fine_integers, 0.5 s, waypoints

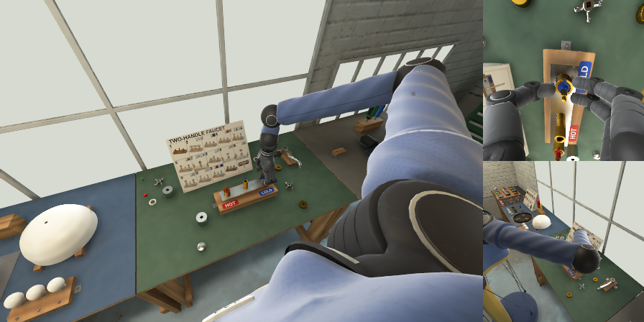R 558 -491 97, 1 1 -100, -98 21 -1, 25, tips 0 -24 158, 15 23 160, -15 23 160. Base. Camera 122 -56 840, 58 -40 -71, -57 -82 0
55784,-49148,9671,-19739,24317,10,2475,0,-2420,15846,1517,2290,16006,-1517,2319,16013,0,0,0

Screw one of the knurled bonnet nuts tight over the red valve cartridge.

54665,-49705,13437,-20470,23690,36,4803,0,-3599,15865,1517,3476,16008,-1517,3481,16008,-4,-1,1
